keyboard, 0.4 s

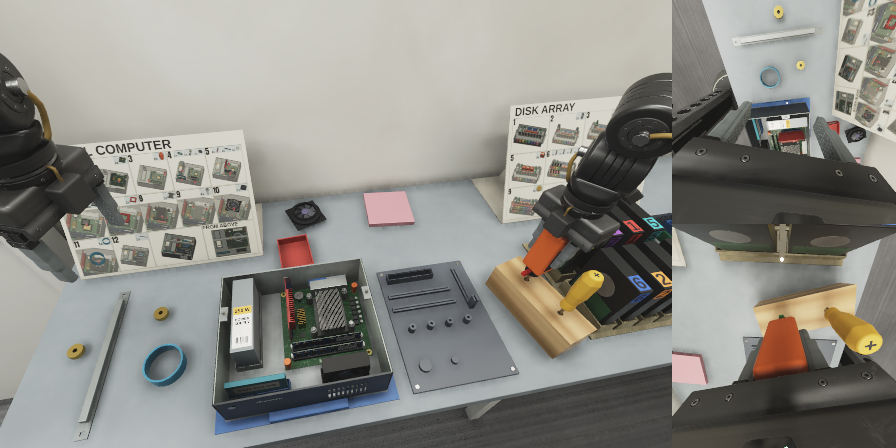R 398 492 386, 0 100 0, 42 0 -91, 42. L -330 342 283, 0 100 0, 18 0 98, 87. Base. Head -3 47. Camera 648, 0 73 68, 100 0 0

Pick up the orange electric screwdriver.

R> r4 w1 x10
